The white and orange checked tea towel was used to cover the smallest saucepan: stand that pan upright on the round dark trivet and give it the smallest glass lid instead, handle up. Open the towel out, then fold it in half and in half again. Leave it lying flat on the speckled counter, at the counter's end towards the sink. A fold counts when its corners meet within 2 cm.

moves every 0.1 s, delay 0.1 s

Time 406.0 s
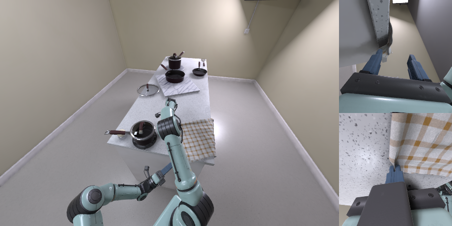C543 R490676393482598488553499415003e497595329 L501677322578474557493406467047e420629269

L502503504484497503493
L506500507485498503500
L507499508488498502500
L508499509493499501500
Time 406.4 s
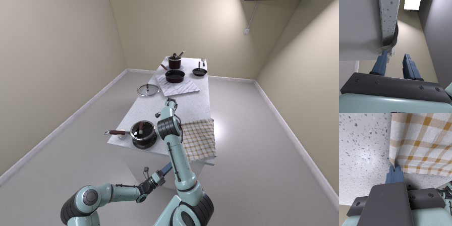C543 R490676393482598488553499415003e497595329 L502677324577487563496401483040e421623268

L509498508
L509499508
L508499506
L505499505
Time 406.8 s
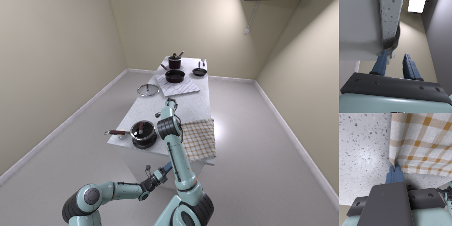C543 R490676393482598488553499415003e497595329 L505677327576489563497401486040e423622269

hold
hold
L500500500
hold
L500500500500500500492
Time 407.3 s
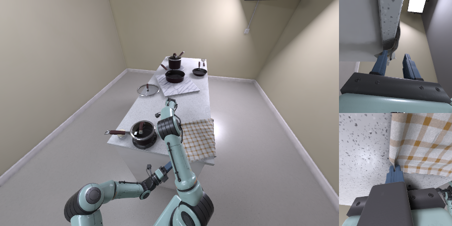C543 R490676393482598488553499415003e497595329 L506677327576489563497401486040e423622269

L500501500
L500502500500500500488
L500503500
L500503501500500500489
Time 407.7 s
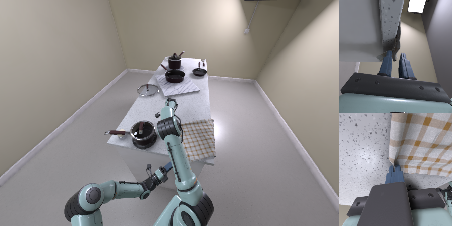C543 R490676393482598488553499415003e497595329 L506677327576489563497401486020e423622269

L500504501
L500504501500500500492
L500504500
L500503501
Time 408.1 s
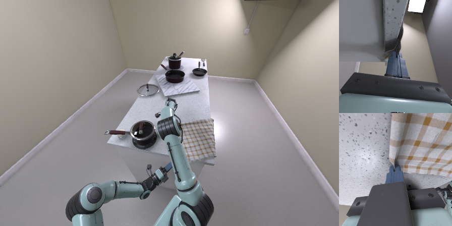C543 R490676393482598488553499415003e497595329 L506678328577489563497401486002e424623270

hold
hold
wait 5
R500497500 L500496499499500500500
R501494499 L501493499498500500500
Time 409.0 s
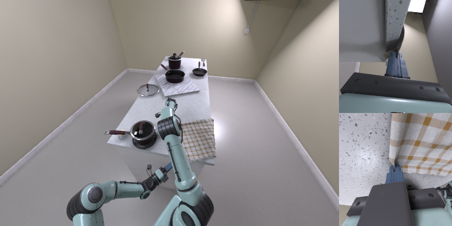C543 R490676393482598488553499415003e497595329 L506679328576489563497401486002e424624270

R501490498 L501488498497500501500
R501489497e498494495 L501487498497500501500
R501488497e498494495 L501485498497500501500
R501488496e499493494 L501487498496500500500
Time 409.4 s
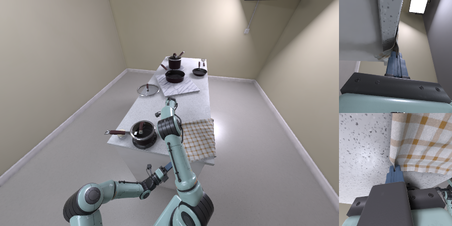C543 R490673393482598488553499415003e497593328 L506676327576491564498401489002e423620269

R502491494 L502491496497499500500
R503495491 L503497493
R503500490 L504503491501498500500
R502502490 L503506492
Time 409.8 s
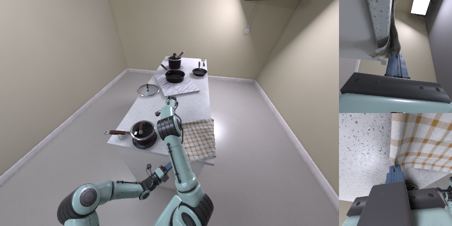C543 R491670391482598488553500415003e497591326 L507672326576493565498400492002e423616267

R502504492 L503508493502498499500
R502504493 L502507494
L502505496501499500500
hold
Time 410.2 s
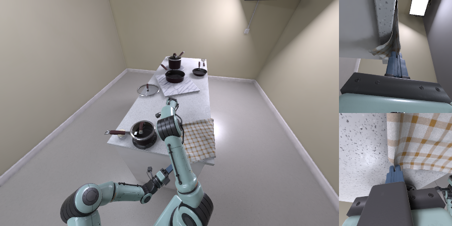C543 R491671388482598488553499415003e497588324 L508674324575491566497401490002e424619268

R500500499
hold
hold
R500495499
R501490497 L500499499
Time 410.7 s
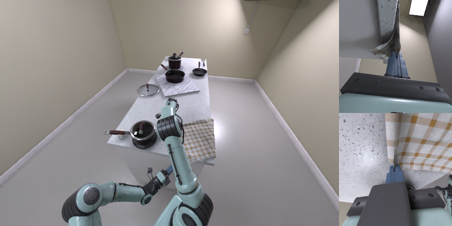C543 R491671387482598488553499415003e497588324 L508675323574491566498401490002e424619269

R501484496
R501482494 L500498499
R501482494 L500499499
R502482493 L501499498
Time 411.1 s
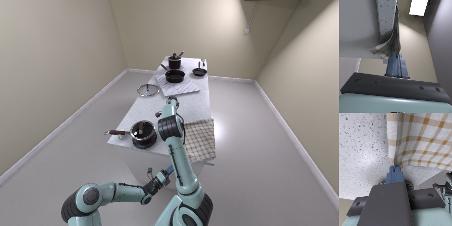C543 R492665386482598488553500415003e499585321 L508675323574491566498401490002e424619269

R502485491 L502500496501500500500
R503488488 L502501494
R503492487 L503502493502500499500
R504495486 L502502492
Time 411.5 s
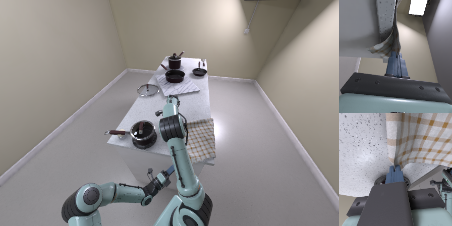C543 R493661382482598488553500415003e501580317 L509675321574490566498401488002e423619269

R503497487 L503502492502500499500
R503498489 L503503493
R502499493 L502502495501500500500
R501499496
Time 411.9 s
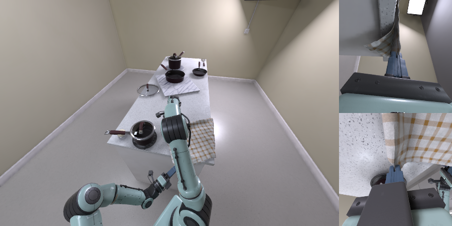C543 R494660378482598488553500415003e502577314 L510676319574489566497401487002e423622269

hold
hold
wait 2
L500495501498500500500
L500490501496500501500
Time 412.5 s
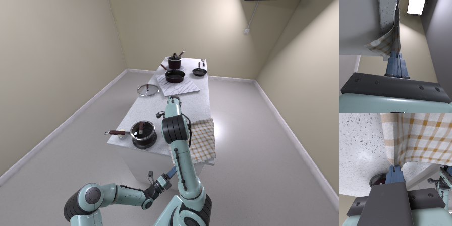C543 R494660378482598488553499415003e503577314 L510675319574489566497401487002e423621269

L500482502493500502500
L500477502491500502500
L501477499492501502500
L502482494494502501500
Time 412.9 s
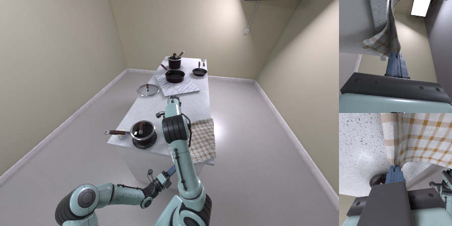C543 R494660378482598488553499415003e502577314 L510669319575496567499400496002e423611266

L503492490499502500500
L503501488503503499500
L502511490508502498500
L501518494510501498500
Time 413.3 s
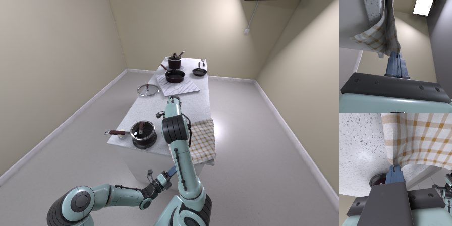C543 R494660378482598488553499415003e502577314 L510667316576495564498400494002e423610265

L501521497511500498500
L501522499511500498500
L501519499510500498500
L500516499509500498500
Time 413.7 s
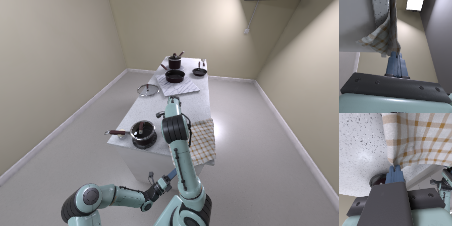C543 R494660378482598488553499415003e503577314 L511674315576486563496402483002e423620268

L500510499
L500505500
hold
hold
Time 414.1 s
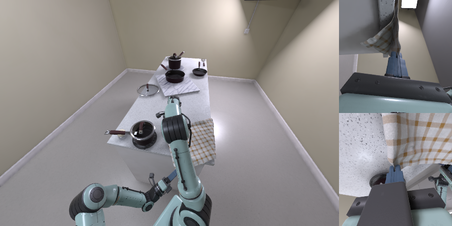C543 R494660378482598488553499415003e503577314 L511677315576481562495403477002e423627270

hold
hold
hold
hold
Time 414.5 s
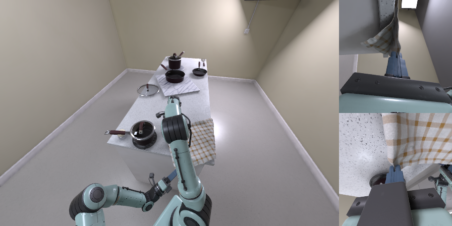C543 R494660378482598488553499415003e503577314 L511677315576481562495403477002e423627270

hold
hold
R500500502504500501500 L499497502499500500500
R501499504508500502500 L499493504497500501500
R501499508514500504500 L498488507494500501500
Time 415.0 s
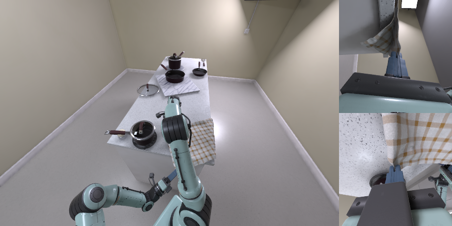C543 R494660378482598489553500415003e503577314 L511677315576481562495403477002e423627270

R501498510518500505500 L498485509492500502500
R501498512521500505500 L497483511490500502500
R501498512522500505500 L496482512489500502500
R500498512522500505500 L496482512489500502500
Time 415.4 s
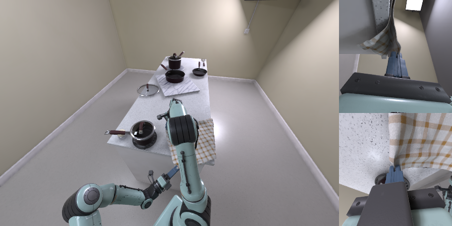C543 R494659382477597511553522418003e511570307 L510672318576489563497401487002e423616267

R500498512522500506500 L496483512490500502500
R500499512522500506500 L497486512492500502500
R501500512522500506500 L496489513494500502500
R501501512522500506500 L496493514
